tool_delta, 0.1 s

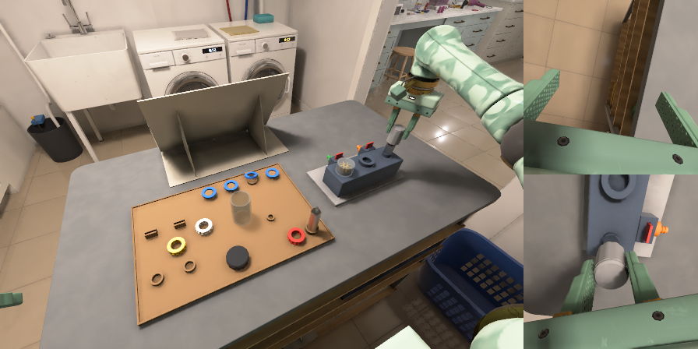R 380 364 551, 1 100 0, -71 1 70, 34. L -493 446 117, -18 91 38, 91 0 42, 110. Base. Head -25 44. Camera 526, 0 70 72, 100 0 0

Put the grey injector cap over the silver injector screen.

R501500506500500500493 L500500500 B500500500
